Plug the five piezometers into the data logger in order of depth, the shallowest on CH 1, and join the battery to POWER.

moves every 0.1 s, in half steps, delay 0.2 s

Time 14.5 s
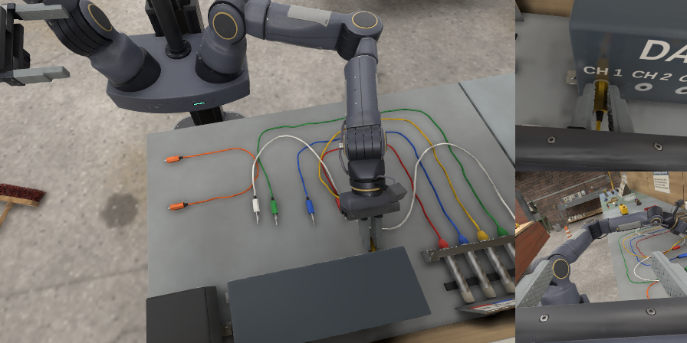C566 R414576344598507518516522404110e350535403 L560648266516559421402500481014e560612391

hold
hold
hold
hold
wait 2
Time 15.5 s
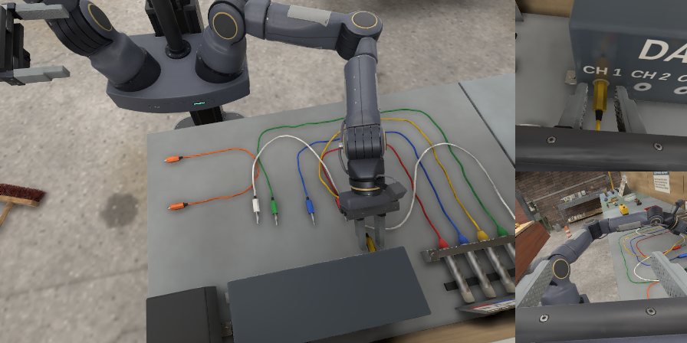C566 R414576344598507518516522404110e350535403 L560645268515559421402500481030e560612392

L473480576499492498500e511478560
L465494583500492500500e510494563
L460506587500490500500
L462510587500490500500
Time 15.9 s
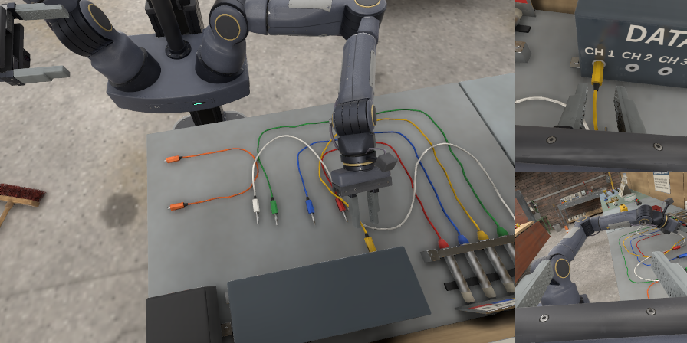C566 R414576344598507518516522404110e350535403 L553641285520559421403500475030e563607404

L465508579500490500500
L472506559500492500500
L481504538500496500500e501510523
L490502519500498500500
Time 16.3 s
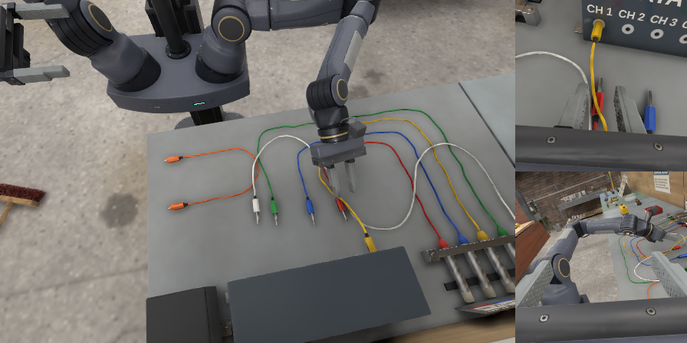C566 R414576344598507518516522404110e350535403 L547643299525558423405500469030e563606416

L497500508
hold
hold
L497502488500504500492
L493506473500510500500
